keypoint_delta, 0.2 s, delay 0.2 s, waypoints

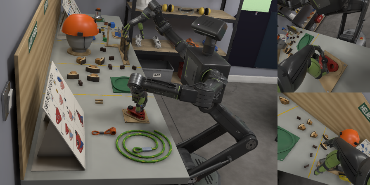R 39 579 1965, 0 100 -1, -100 0 -8, 96, tips 15 -12 123, 21 106 124, 4 106 125, -13 107 122, -28 104 102. L 101 774 1382, -2 100 1, -29 1 -96, 8, tips 18 -32 107, 23 -65 108, 6 -45 63, -10 -43 56, -22 -42 51. Base. Camera 1659, 5 44 90, 99 -12 0

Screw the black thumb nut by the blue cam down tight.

R500500500500500502500500501t500500500 L498500502497500514508500488t502481488i499519489m500500500r500500500l501502502 B500500500
